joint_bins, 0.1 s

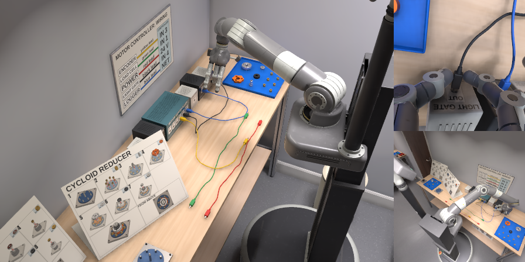R joints 21 72 -46 66 -95 -83 39, 577 -436 59, 9 19 -98, -2 98 19, 14, tips 0 -21 176, 30 97 175, 0 16 178, -30 97 176. Torso joints 871. Camera 126 1300 1346, 23 -70 -68, -96 -30 -1

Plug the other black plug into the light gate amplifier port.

127 124 129 141 135 137 116 22 128 128 128 128 128 128 128 128 128 128 128 128 128
